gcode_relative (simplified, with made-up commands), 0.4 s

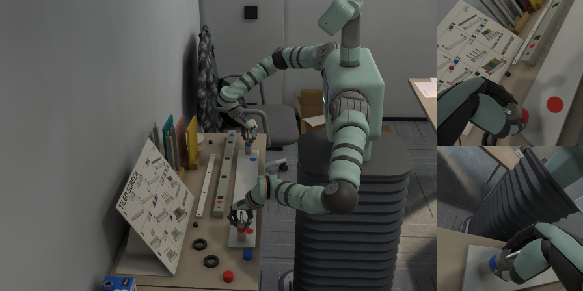R 362 -277 82, 0 0 -100, -81 59 0, 22, tips 12 20 104, 18 54 105, 3 55 105. L 355 291 76, -1 1 -100, -93 36 1, 22, tips 12 -21 104, 18 -55 105, 3 -56 105. Base. Camera 246 1645 1146, 11 -86 -49, -99 -10 -4

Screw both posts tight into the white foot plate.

T1 G91 G1 X0.1 Y0.1 Z0.5 A0.2 B-0.3 C-34.9 S6.8
T1 M100 (thumb) 0.1 1.1 -1.0
T1 M100 (index) 0.0 -0.9 -0.9
T1 M100 (middle) -0.8 -1.6 -1.5
T2 G91 G1 X0.4 Y1.5 Z0.2 A0.0 B0.1 C-34.8 S7.1
T2 M100 (thumb) 0.7 2.4 1.6
T2 M100 (index) -0.2 -1.1 0.6
